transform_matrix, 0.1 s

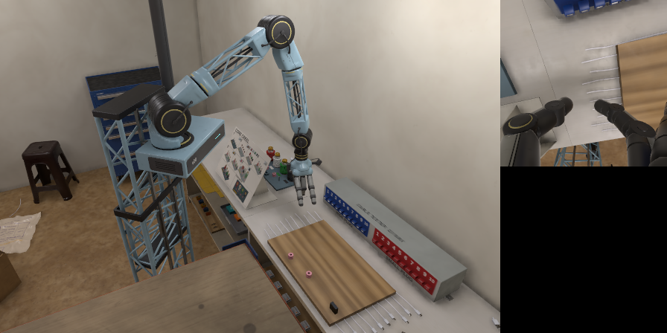R 488 348 159, 0 0 -100, 51 -86 -1, 33, tips 0 -29 176, 30 125 157, 0 27 178, -30 125 157. Base. Camera 759 -1016 1156, -30 79 -53, 94 34 -2
matrix: 0.862 0.507 -0.004 0.488 0.507 -0.862 0.004 0.348 -0.002 -0.005 -1.000 0.159; gripper: 0.033; thumb: 0.000 -0.029 0.176; index: 0.030 0.125 0.157; middle: 0.000 0.027 0.178; ring: -0.030 0.125 0.157
base: 0.000 0.000 0.000

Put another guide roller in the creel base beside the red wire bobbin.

matrix: 0.864 0.504 -0.005 0.517 0.504 -0.864 0.002 0.288 -0.003 -0.004 -1.000 0.159; gripper: 0.034; middle: 0.000 0.028 0.178
